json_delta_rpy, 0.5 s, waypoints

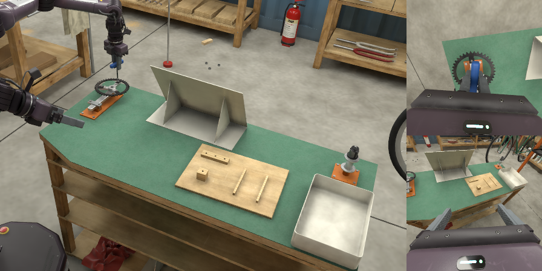R 452 -210 1261, 66 45 -60, 67 -72 20, 110. L 454 589 990, 0 0 -100, 80 -60 0, 15. Base. Camera 774 -1209 1992, 5 79 -61, 100 -1 7

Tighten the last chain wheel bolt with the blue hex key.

{"right": {"position": {"x": -0.3, "y": -0.2, "z": 0.1}, "rotation": {"roll": 0.0, "pitch": -0.1, "yaw": 0.0}}, "left": {"position": {"x": 1.6, "y": -32.9, "z": 0.9}, "rotation": {"roll": 0.0, "pitch": -0.1, "yaw": 59.2}, "grip": 0.00}}
